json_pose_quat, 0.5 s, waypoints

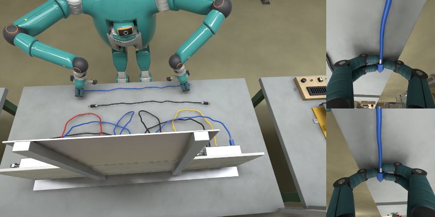R 429 -260 3, 1 -33 -94, 100 1 1, 8, tips 0 -14 129, 12 10 129, -12 13 131. L 417 347 3, -2 34 -94, -100 -5 0, 9, tips 0 14 129, 12 -10 129, -12 -14 131. Base. Camera 1010 143 931, -43 6 -90, 7 100 3
{"right": {"position": [0.429, -0.260, 0.003], "rotation": [0.124, 0.693, 0.701, -0.116], "gripper": 0.008, "thumb": [0.000, -0.014, 0.129], "index": [0.012, 0.010, 0.129], "middle": [-0.012, 0.013, 0.131]}, "left": {"position": [0.417, 0.347, 0.003], "rotation": [0.118, -0.715, 0.678, 0.125], "gripper": 0.009, "thumb": [0.000, 0.014, 0.129], "index": [0.012, -0.010, 0.129], "middle": [-0.012, -0.014, 0.131]}, "base": [0.000, 0.000, 0.000]}

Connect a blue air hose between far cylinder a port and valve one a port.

{"right": {"position": [0.434, -0.245, 0.057], "rotation": [0.131, 0.638, 0.750, -0.111], "gripper": 0.000, "thumb": [0.000, 0.000, 0.121], "index": [0.012, 0.000, 0.124], "middle": [-0.012, -0.001, 0.124]}, "left": {"position": [0.423, 0.337, 0.058], "rotation": [0.129, -0.649, 0.741, 0.113], "gripper": 0.000, "thumb": [0.000, 0.000, 0.120], "index": [0.012, -0.001, 0.125], "middle": [-0.012, 0.000, 0.124]}}
